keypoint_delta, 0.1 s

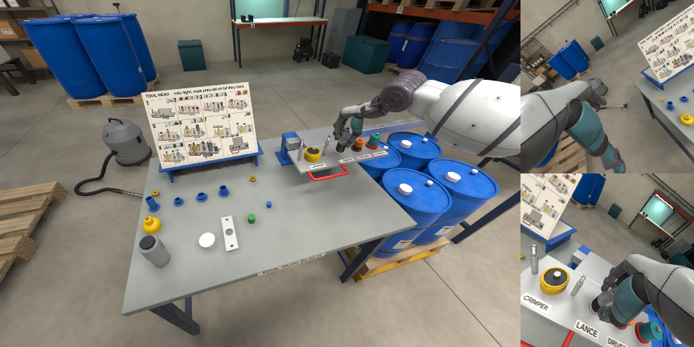R 323 422 630, -1 100 1, -28 -1 96, 31, tips 22 31 153, 35 83 155, 9 81 155. L -648 213 267, 0 100 1, 25 1 -97, 119, tips 21 14 152, 30 -130 154, 6 -130 154. Base. Head -14 44. Camera 647, 0 69 72, 100 0 0

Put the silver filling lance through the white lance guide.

R500488499503500490497500510t500494500i500507500m500509500 L500500500t500500500 B500500500
